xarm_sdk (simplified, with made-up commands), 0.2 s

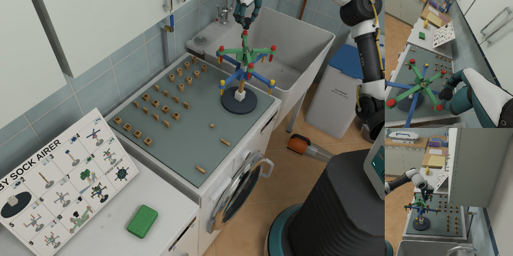R 386 -585 1225, 0 0 -100, 96 29 0, 27, tips 15 24 124, 24 66 125, 6 66 125, -10 43 56, -22 42 51. Base. Camera 757 395 1901, -10 -61 -79, -99 17 0
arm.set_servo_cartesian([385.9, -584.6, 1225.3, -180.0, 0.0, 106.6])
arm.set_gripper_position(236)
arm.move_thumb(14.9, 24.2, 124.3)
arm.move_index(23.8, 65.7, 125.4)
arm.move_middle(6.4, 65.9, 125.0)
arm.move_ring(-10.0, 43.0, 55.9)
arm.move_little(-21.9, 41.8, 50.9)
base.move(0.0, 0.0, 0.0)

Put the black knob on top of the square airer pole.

arm.set_servo_cartesian([387.0, -584.5, 1225.0, -179.9, 0.0, 106.6])
arm.set_gripper_position(103)
arm.move_thumb(16.0, 36.3, 121.4)
arm.move_index(22.8, 58.9, 123.5)
arm.move_middle(6.3, 61.1, 123.2)
arm.move_ring(-10.2, 43.2, 55.7)
arm.move_little(-21.5, 41.9, 50.9)
base.move(40.1, 45.5, -3.8)
